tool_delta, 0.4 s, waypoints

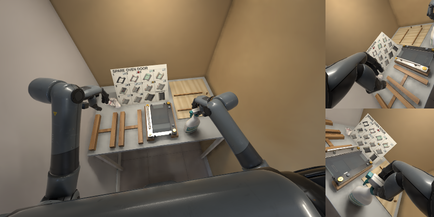R 200 598 402, 0 100 0, -43 0 90, 18, tips 17 28 124, 25 62 124, 6 62 125, -14 61 121. L -281 461 343, 0 100 0, -30 0 -95, 25, tips 17 -26 123, 25 -68 124, 6 -68 124, -13 -41 67. Base. Camera 818, 0 82 57, 100 0 0

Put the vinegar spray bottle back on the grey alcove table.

R501500499500500500499t500499500i500501500m500501500r500501500 L500501500500500500530t500518500i502483500m500483500r500500500 B500500500
